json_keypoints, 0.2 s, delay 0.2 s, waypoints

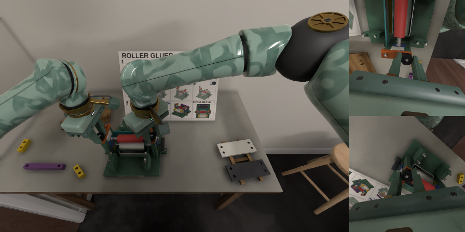R 422 71 150, 0 0 -100, -72 69 0, 24. L 422 235 151, 0 0 -100, -99 11 0, 25. Base. Head 0 49. Camera 167 0 535, 66 0 -75, 0 -100 0
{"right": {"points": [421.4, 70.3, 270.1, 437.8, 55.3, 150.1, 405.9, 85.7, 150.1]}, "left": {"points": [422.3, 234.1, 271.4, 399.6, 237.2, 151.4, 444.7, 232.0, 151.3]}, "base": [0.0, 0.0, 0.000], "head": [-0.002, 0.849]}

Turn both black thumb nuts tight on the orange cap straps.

{"right": {"points": [421.6, 71.1, 270.4, 445.6, 64.5, 150.4, 397.8, 78.4, 150.4]}, "left": {"points": [423.0, 233.6, 272.0, 398.7, 226.1, 152.0, 446.8, 241.8, 151.9]}, "base": [-0.5, 0.1, 0.000], "head": [-0.014, 0.851]}
